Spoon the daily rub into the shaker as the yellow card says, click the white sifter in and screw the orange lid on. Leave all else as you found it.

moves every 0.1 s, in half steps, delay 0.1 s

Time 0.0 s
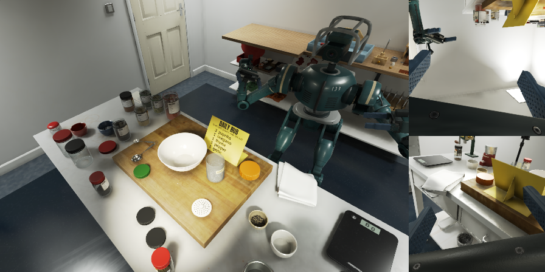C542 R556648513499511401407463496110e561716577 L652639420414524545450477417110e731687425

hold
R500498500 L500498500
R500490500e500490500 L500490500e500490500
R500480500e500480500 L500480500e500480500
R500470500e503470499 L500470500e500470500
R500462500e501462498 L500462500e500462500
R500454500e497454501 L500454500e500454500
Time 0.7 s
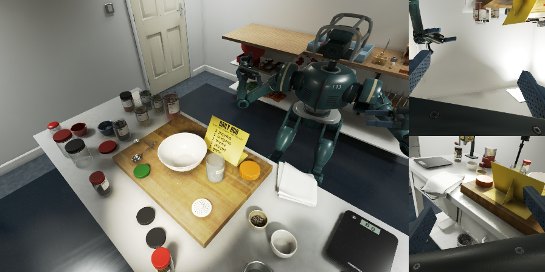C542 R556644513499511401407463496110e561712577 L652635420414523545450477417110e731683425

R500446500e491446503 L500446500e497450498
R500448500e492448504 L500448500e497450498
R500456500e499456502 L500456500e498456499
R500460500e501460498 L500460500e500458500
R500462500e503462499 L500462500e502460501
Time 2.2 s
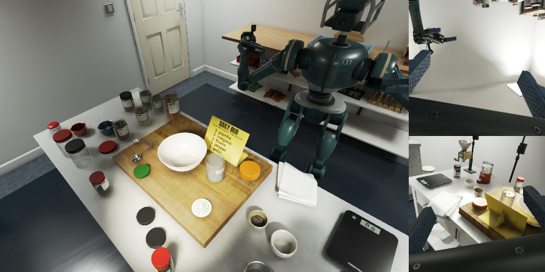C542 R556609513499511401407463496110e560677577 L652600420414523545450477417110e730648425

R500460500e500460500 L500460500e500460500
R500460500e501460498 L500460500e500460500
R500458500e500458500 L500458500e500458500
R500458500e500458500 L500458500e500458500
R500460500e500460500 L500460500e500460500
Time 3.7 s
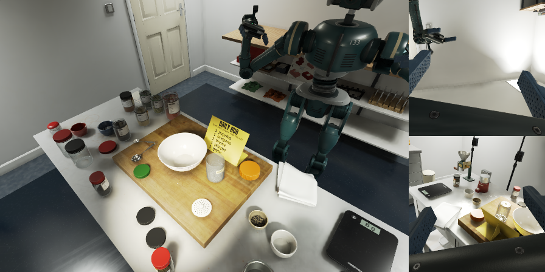C542 R556589513499511401407463496110e561657577 L652580420414523545450477417110e731627425

R507472497485490487500 L476480479520492509460
R507452497473482476500 L460468460533486515460
R507434500462476467500 L451458444546480522460
R504424508457474461500 L449454433556476524460
R501420516456472458500 L452454426561476525460
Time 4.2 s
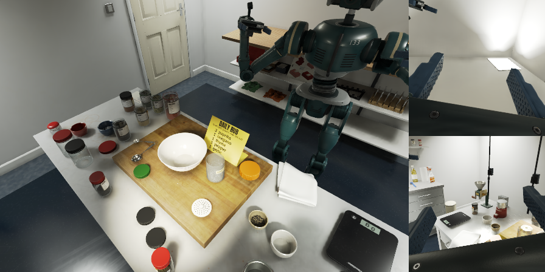C542 R558577513514487402402481489110e561658571 L643572410407500538462497407076e726629425

R494422523456470455500 L458458423563480524460
R485426529457470453500 L463464419565482523460
R475432536460468453500 L467472417565482523468
R467438541461468451500 L473478416565484523500
R459446542462468450500e511504445 L477486416566486521500
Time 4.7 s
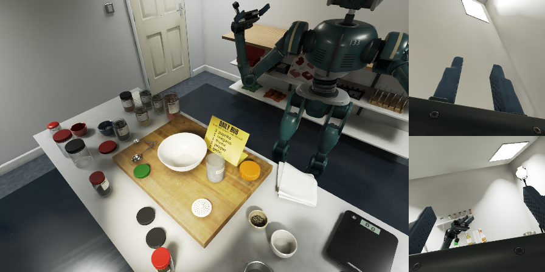C542 R554557520524443421408513463110e562660557 L633563389407465510474544414031e718634425

R452452542464466451500 L479494418567486522500
R443460544465466452500 L482504417567488522500
R436468543466466450500 L483512418566490521500
R430478542469464450500 L484520421566490521500
R428488538471464451500 L485526427566490521500
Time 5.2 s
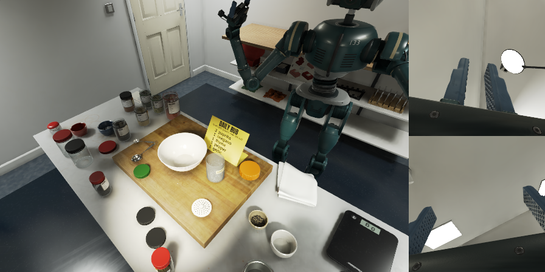C542 R540546532510414451437533430110e564660546 L628563367416452474469581451021e714635425

R439494529475470459500 L488528440555492516500
R449500521480476469500 L491524457543494512500
R455504515484480474500e507502490 L491524464535494512500
R451506515483478471500e505504496 L493530461539494514500
R439512514481472465500e504508508 L490542454547494516500e521420490
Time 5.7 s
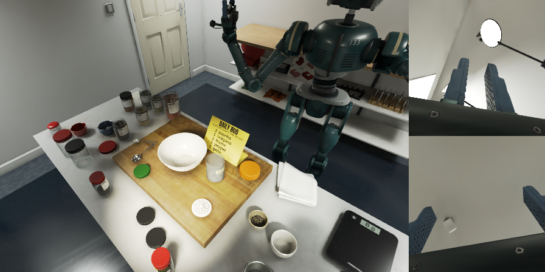C542 R525545538490406469469533411110e566661543 L624570354425457449458590487021e721623422

R429518514478466458500e504510522 L491554450556492517500e500438493
R422526512476462454500e504512539 L484566453561490518500e485454494
R419534508474460453500e501514566 L482576459565488518500e476462496
R418544499472460452500 L481582468567488519500
R421550494472458452500 L481586475567486519500
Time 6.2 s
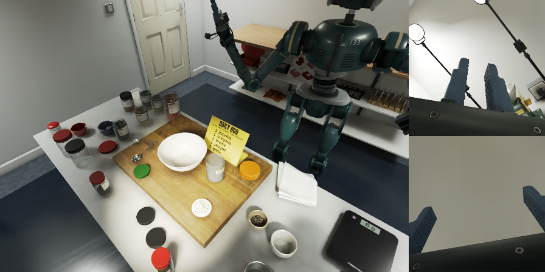C542 R505552541460410481512516402110e567664551 L621587341437480425442576529021e721608420

R426554488472458452500 L479590485567484519500
R428560482474458450500 L480594498565482518500
R433568473474458450500 L480596508566480517500
R441570469474458450500 L481598516566478517500e461498500
R449572465472460452500 L482598529566476514500
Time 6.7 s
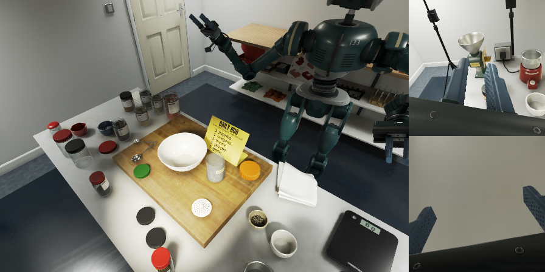C542 R486568536431431480547477415110e565660578 L616612340451520415424538553021e711606420

R457574461472460452500 L483596542563474511500
R463578455474458450500 L485596553562470509500
R471578454474460450500e495478535 L490594564563468504500
R481578450474460450500e496478531 L493584578562466501500
R489576449472462449500e496480527 L498578588560464498500
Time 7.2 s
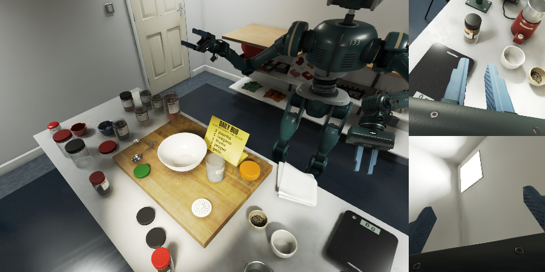C542 R476589525415460465553435446110e564656587 L613637354470563429409503541021e700609421

R500576447472462449500e496480527 L501570598556460493500
R507576447473462447500 L506560601553460490500
R516572448476464447500 L508542588542468488500
R526568448476464447500 L508528566530476489500e472498510
R535566449474466446500 L504514537517486492500
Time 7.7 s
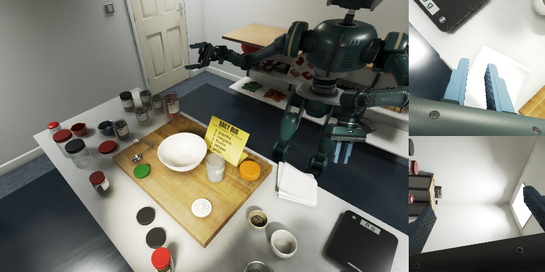C542 R477609511419489443526405481110e563650594 L614652378495591458400498508021e688612424

R540562452475466444500 L503504514507494497500
R547556452476468443500
R554552457479468442500e495464528
R562548463479470442500e497462532
R567544466480470440500e497468525
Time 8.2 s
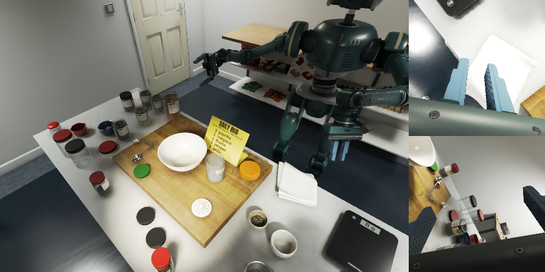C542 R490625499440512421475403504110e563644600 L614653382498593463400500504021e686611425

R572538469481472439500e499480516
R576532474484472438500
R581528478487474438500 L500500500
R585522483490474437500
R587518487491474436500
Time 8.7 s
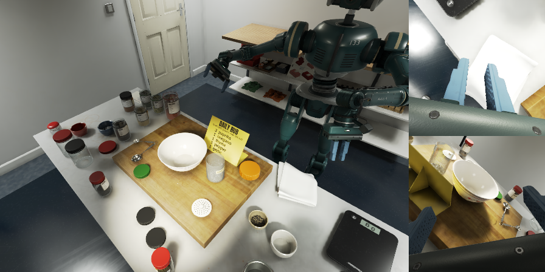C542 R510634492472524407425434505110e563640604 L614654382498593462400500504021e686611425

R588512492494476435500
R587506497497478434500
R585502500500478437500
R569500502501482450500
R549500502502488465500
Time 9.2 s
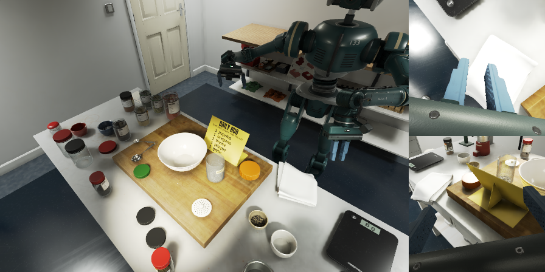C542 R533636491507527404401487489110e566644604 L614654382498593462400500504021e686611425

R528500502502492480500
R512500501
R503500499499500497500
hold
R500500500500500500500
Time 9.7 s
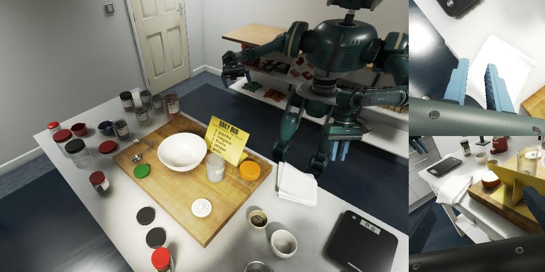C542 R538636491515526405401500485110e567644605 L614654382498593462400500504021e686611425

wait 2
B502498499
B505495496
R497502501 B508491492
B511487489
B515483487
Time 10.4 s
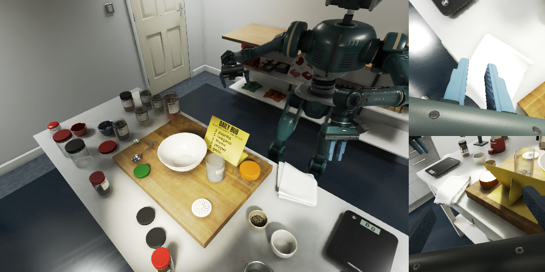C542 R535636492514526404401500486110e565644605 L610654382498593462400500505021e682611424

B518480485
B521477482
B523474479
B526471477
B528468475
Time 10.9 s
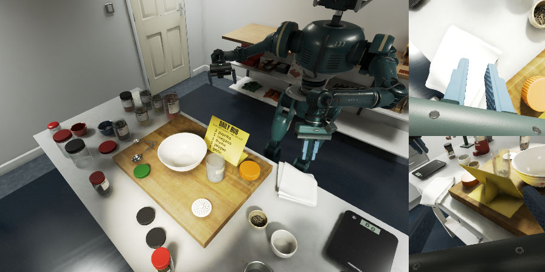C542 R517636499508526404400500492110e554644610 L586654384496593463401500511021e660611422

B530466473
B531464472
B533463470
B534461469
B534460469
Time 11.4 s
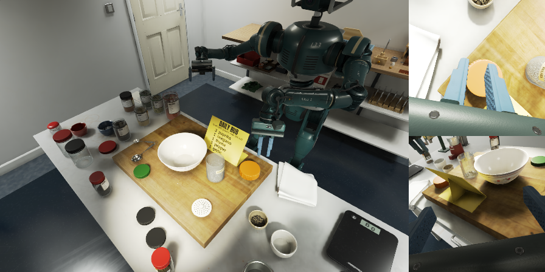C542 R489636512498526403400500502110e538644619 L546654391492593463402500521021e624611421

B534460469
B535460468
B535460468
B535460469
B534462470
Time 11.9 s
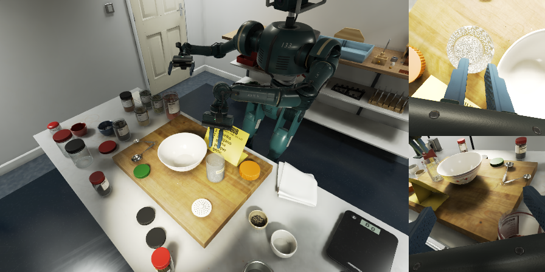C542 R459636531487526404401500514110e520644631 L501654404488593465405500533021e582611425

B532463471
B531464472
B529466473
B527469475
B525472478
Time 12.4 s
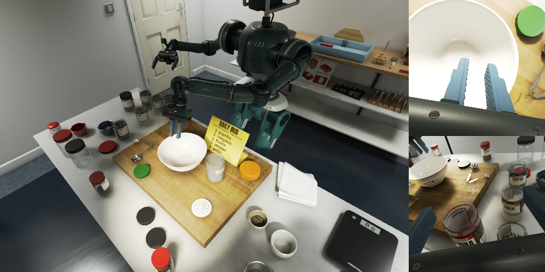C542 R433636551476526406403500524110e504644644 L461654421484593466410500543021e544611432

B523475480
B520478482
B517481485
B514485488
B511488491
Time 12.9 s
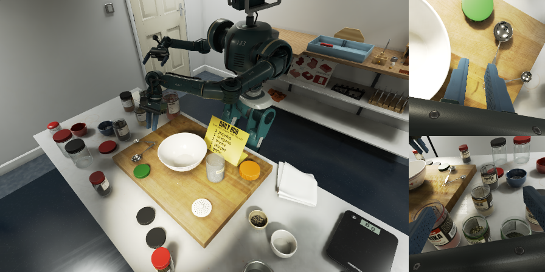C542 R417636566470526408405500531110e495644654 L435654434482593467413500549021e519611440

B507492493
B503496496
hold
hold
hold
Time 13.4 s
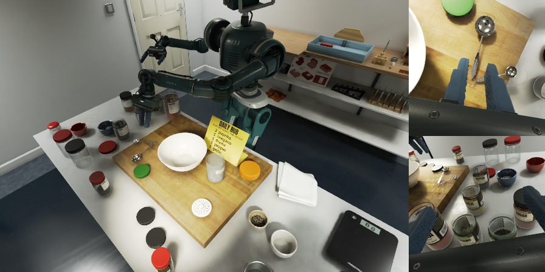C542 R413636571468526409406500533110e493644657 L428654438481593468414500551021e512611442

hold
hold
hold
hold
L499516504
L500538510500502500500
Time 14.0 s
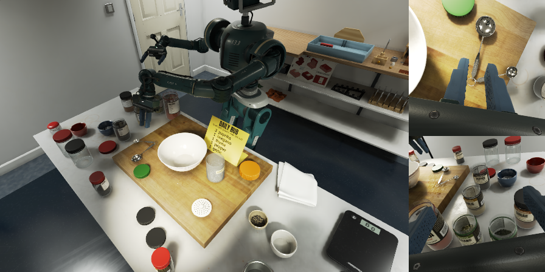C542 R413636571468526409406500533110e493644657 L429654438481593468414500551021e512611442

L500568517
L500586522500502500500
L500588524500504500500
L501574520
L501546513
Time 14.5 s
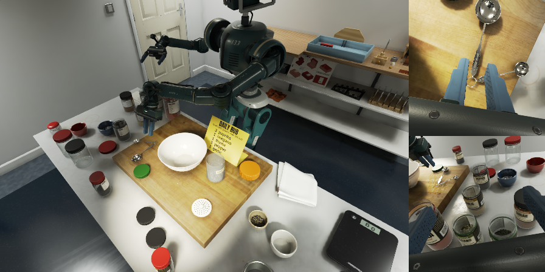C542 R413636571468526409406500533110e493644657 L429671443480593468415500553021e512620444

L501522506
L501508503
hold
L500500500
hold
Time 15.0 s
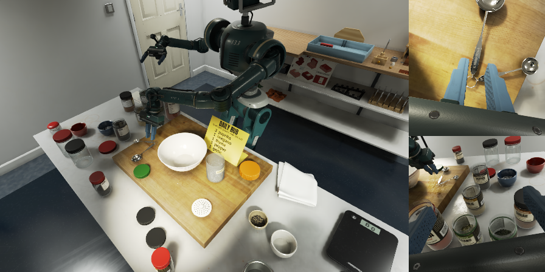C542 R413636571468526409406500533110e493644657 L429678445480593468415500553021e513624445

L500502500500500500497
L498516499
L498532499500502500500e501508503
L498550499e501514506
L498560499
L497554501
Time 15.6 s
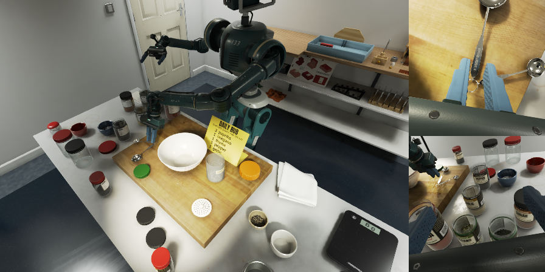C542 R413636571468526409406500533110e493644657 L429684444480593468416500554018e512626445

L498538499500502500500
L500522500
L501516498
hold
hold
R498500499500500500497 L501514498501500498481
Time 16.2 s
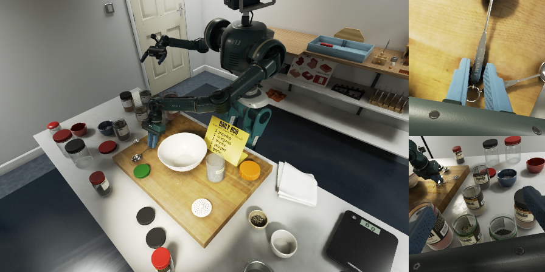C542 R414636571468526409406500533110e493644657 L428691444479592468416500555018e512629448

L501512498
L500508500
R497502498 L499506502
L499504502
R499502497
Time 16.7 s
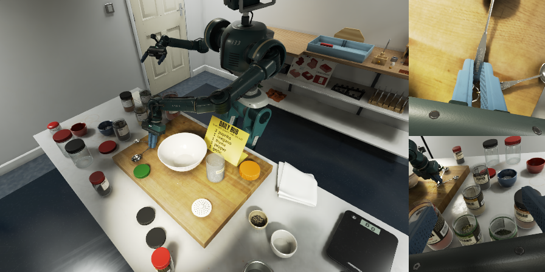C542 R413636571468526409406500533107e493644657 L429691444480593468416501555010e512629447

R509506487
R520516470
R537528450497502501500
R550538430496504502500 L499502502
R558544419496504502500 L499498502
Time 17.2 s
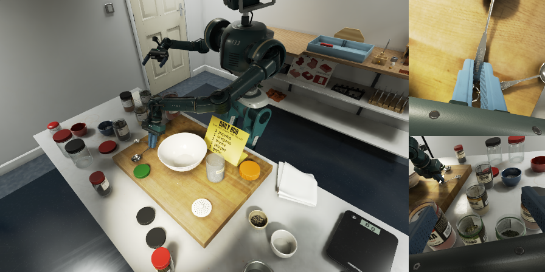C542 R418639565467525409406500534107e495646657 L428691444480593468416501555010e512629447

R563546415496504502500 L501490503
R563548415494504501500e498514489 L502468504
R566548414494504501500e513558460 L505444503
R566546414496504502500e548612419 L512420511
R564542418496504502500e578630386 L518402520
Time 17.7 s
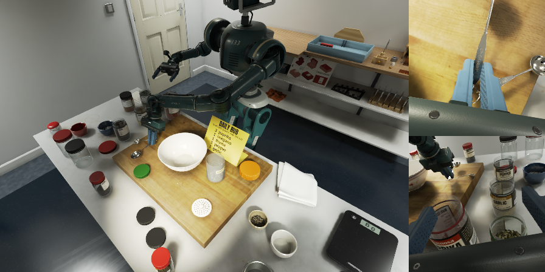C542 R434652542463520409407500538107e497652653 L429685445480593468416500555010e513626446

R552534431497502501500e583604390 L529394532
R537526450e571566408 L538394543
R521516473500500500500e547534442 L547400555
R508508491e526516472 L555408565501502498500
R501504498 L566420570502506497500e510468485
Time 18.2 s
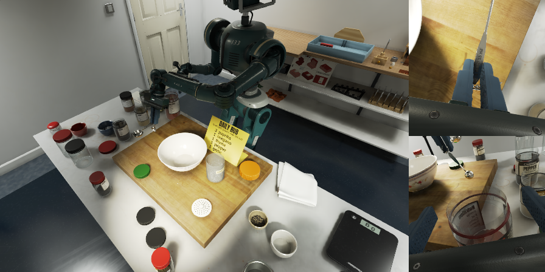C542 R446659526461518410408500540107e515675628 L437658454479593469416500555010e515616439

L575426571502512497500e512446482
R500500500 L583436569505520493500e524422475
L592442568506528492500e534404475
L597450567507532490500e532420481
L599456568508534488500e531438487
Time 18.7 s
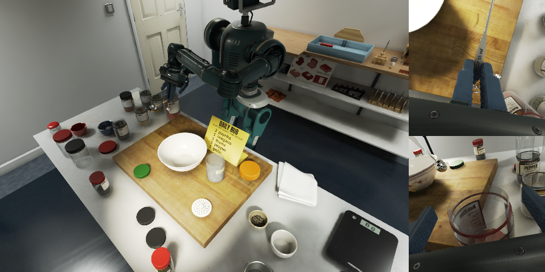C542 R447660526461518410408500540107e516676627 L457639473477594474425500567010e521599434

L598460570508534488500e528444490
L601468572508536488500e519462496
L601472569508536488500e510478500
L597476567507534490500e502482504
L581482558507530490500
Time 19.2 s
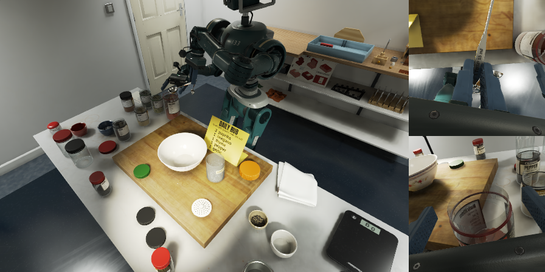C542 R447660526461518410408500540107e516676627 L483629491480597487451501587010e527587432

L565490547506526492500
L542494531503516495500
L521498515502508497500
L507498507
L502500501
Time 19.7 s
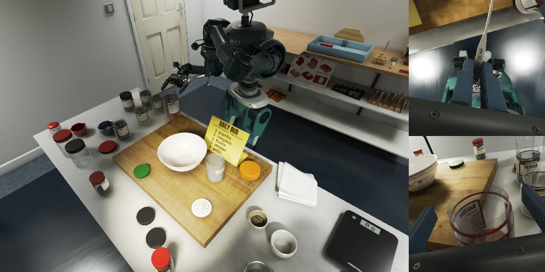C542 R447660526461518410408500540107e516676627 L498626501483598494468500595010e526585433

hold
hold
hold
R497518493
R495538487
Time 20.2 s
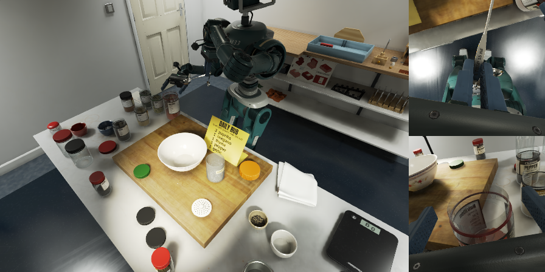C542 R447660526461518410408500540107e516676627 L498626501483598495468500595010e526585433

R491560477
R489574470
R490572472
R493556478
R495534487
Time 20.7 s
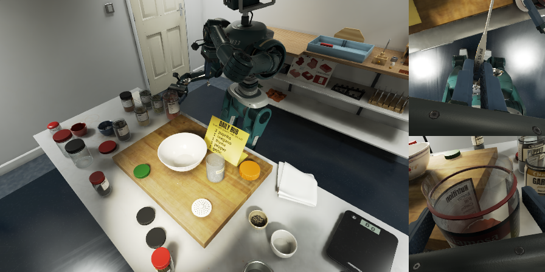C542 R444675520461518410408500540107e515677625 L498626501483598495468500595010e526585433

R497516493
R498506499500500500500
hold
R500500500
hold
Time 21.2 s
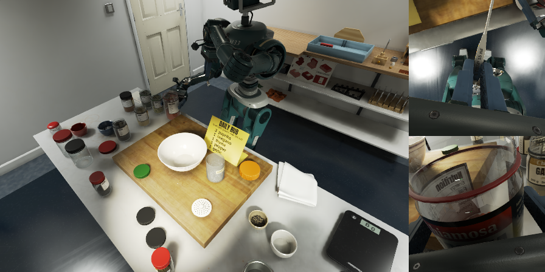C542 R444680518461518410408500540107e514677624 L498626501483598495468500595010e526585433

R500500500500500500460
R500500500500500500460
R500500500500500500460
R500500500500500500460
R500500500500500500490
R500500500500500500490
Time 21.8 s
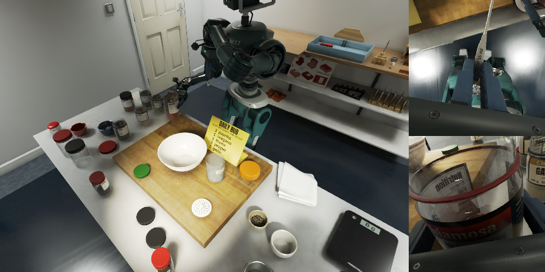C542 R444680518461518410408500540091e514677624 L498626501483598495468500595010e526585433

R500500500500500500490
hold
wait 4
R500496500
R499486497
R497472493
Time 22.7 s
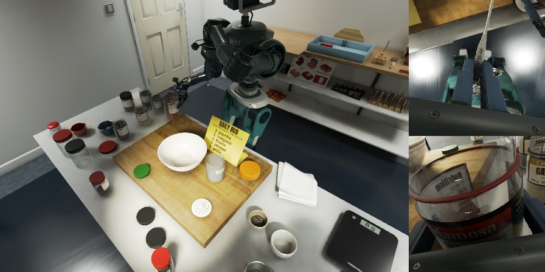C542 R444680518461518410408500540091e514677624 L498626501484598495468500595010e526585433

R492448483
R486426471499498504500e477514455
R488418460501492513500
R493420454501486523500
R503430453501480534500
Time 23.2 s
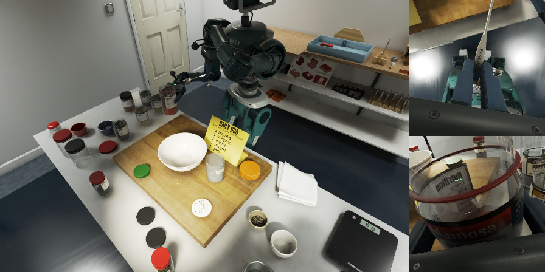C542 R441665512463516409407496537091e510680615 L498626501483598495468500595010e526585433

R510442454500474542500
R513452456501470544500
R512458457500470546500
R512464457502472547500
R511468459502472547500
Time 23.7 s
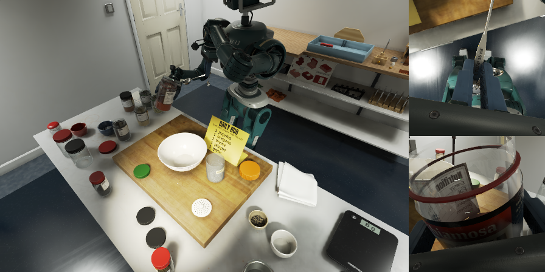C542 R444650500481507402409461515091e488675614 L498626501483598495468500595010e526585433

R510470461502470547500
R507474461502470547500
R507478458502472547500
R507482458501474544500
R511484459501478537500
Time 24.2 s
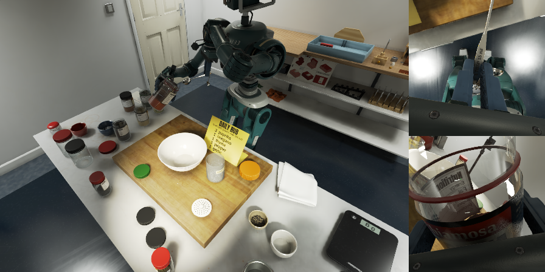C542 R446643489505505400433426493091e470666609 L498626501484598495468500595010e526585433

R514488461501482527500
R518492471500490517500
R518496481
R513500492
R508500498
